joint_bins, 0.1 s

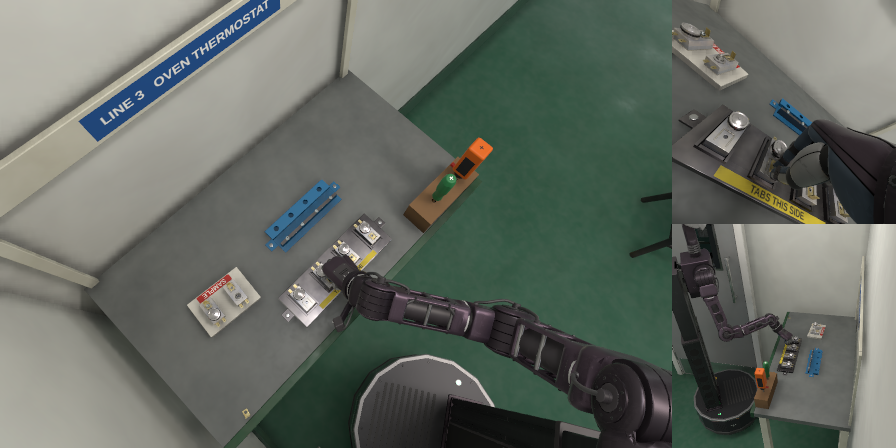R joints 2 19 -1 98 -6 -72 44, 455 -306 875, 0 0 -100, 78 -62 0, 0, tips 13 33 105, 14 43 106, 6 37 58, -8 35 51, -18 33 47. Torso joints 816. Base. Camera 464 -116 1824, 2 -32 -95, -97 -24 6

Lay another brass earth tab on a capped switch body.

126 128 128 129 126 133 129 0 128 128 128 128 128 128 128 128 128 128 128 128 128 128 128 128 128 128 128
